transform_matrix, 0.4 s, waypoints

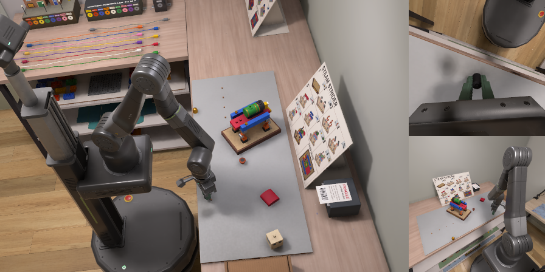R 400 -198 31, 0 0 -100, -44 90 0, 17. Base. Camera 524 -1143 1548, -6 63 -77, 99 -5 -12
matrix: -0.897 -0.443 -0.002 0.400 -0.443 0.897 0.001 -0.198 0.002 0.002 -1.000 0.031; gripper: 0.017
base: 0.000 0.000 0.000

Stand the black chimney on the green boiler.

matrix: -0.897 -0.443 -0.002 0.406 -0.443 0.897 0.002 -0.190 0.001 0.003 -1.000 0.061; gripper: 0.000
